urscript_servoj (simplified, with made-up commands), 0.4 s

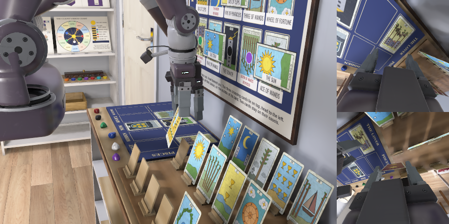R joints -10 19 24 102 9 30 15, 440 -107 191, 7 9 -99, -22 -97 -11, 70. L joints -14 49 15 78 15 36 28, 522 40 104, 1 -16 -99, 43 -89 15, 79. Torso joints 750. Base. Camera 109 -901 481, 33 88 -34, 94 -34 2
right: servoj([-0.1661, 0.3285, 0.4223, 1.7825, 0.1616, 0.5305, 0.2571])
right: rq_move(66)
left: servoj([-0.2421, 0.8498, 0.2642, 1.3640, 0.2642, 0.6256, 0.4801])
left: rq_move(41)
set_torso([0.750])
set_base([0.000, 0.000, 0.0000])

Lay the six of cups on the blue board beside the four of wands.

right: servoj([-0.1113, 0.2834, 0.4308, 1.8166, 0.6097, 0.6201, 0.4336])
right: rq_move(71)
left: servoj([-0.1412, 0.6463, 0.3337, 1.5669, 0.6618, 0.6189, 0.6362])
set_base([0.000, 0.000, 0.0004])
